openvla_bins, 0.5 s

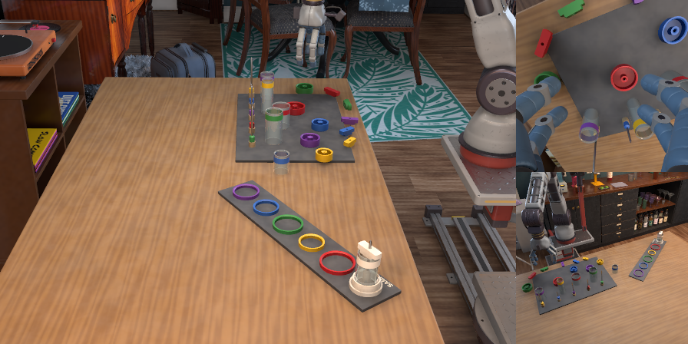R 149 -330 1862, -1 87 49, -29 46 -84, 83, tips 18 -50 147, 18 48 147, -18 48 147, -18 -48 147. Base. Camera 772, 1 -88 -48

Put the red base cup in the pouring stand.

96 200 139 128 151 142 146 128 129 128 128 124 127 128 124 127 128 132 128 128 128 128
